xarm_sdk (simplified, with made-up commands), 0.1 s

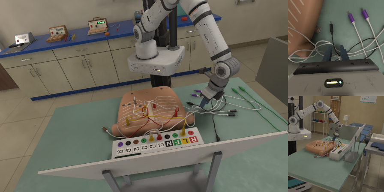R 367 439 828, -10 -29 -95, -90 43 -4, 27. Base. Camera 992 486 1374, -67 -41 -62, -42 90 -14
arm.set_servo_cartesian([367.0, 439.3, 827.6, -177.7, -17.5, -116.4])
arm.set_gripper_position(205)
base.move(0.0, 0.0, 0.0)

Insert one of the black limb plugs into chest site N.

arm.set_servo_cartesian([365.9, 438.9, 830.9, -177.3, -23.9, -113.5])
